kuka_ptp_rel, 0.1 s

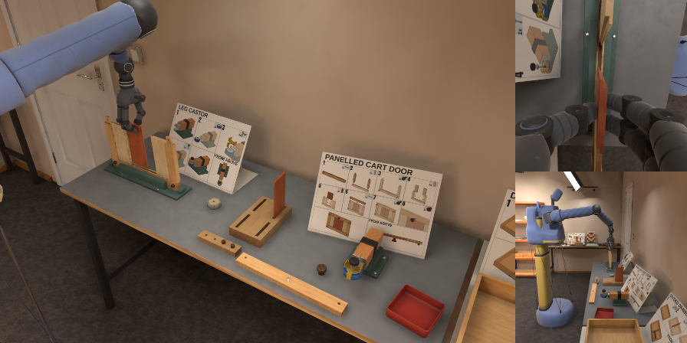R joints 101 8 -119 83 -65 16 -15, 814 57 256, -4 -1 -100, -100 -1 4, 3, tips 0 -13 176, 15 12 178, -15 12 177. Torso joints 892. Base. Camera -260 -1311 1101, 69 48 -54, 56 -83 -2

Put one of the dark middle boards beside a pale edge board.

PTP_REL {A1 -0.15, A2 0.04, A3 -0.05, A4 0.03, A5 0.10, A6 -0.16, A7 0.00}
GRIP(0.0)
